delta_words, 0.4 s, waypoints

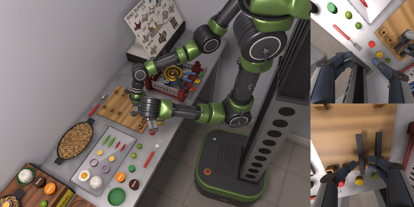R -165 1099 792, 10 99 11, 47 -14 87, 25, tips 0 -21 145, 12 21 146, -12 21 147. L -105 1000 629, 0 100 0, -17 0 99, 43, tips 0 31 145, 12 -30 147, -12 -30 147. Base. Camera 2011, -7 80 59, 100 9 0

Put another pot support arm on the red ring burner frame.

R right 1 down 5 open 1t500500500i500500500m500501500 L right 0 close 1t500501500i500501500m500500500 B500500500
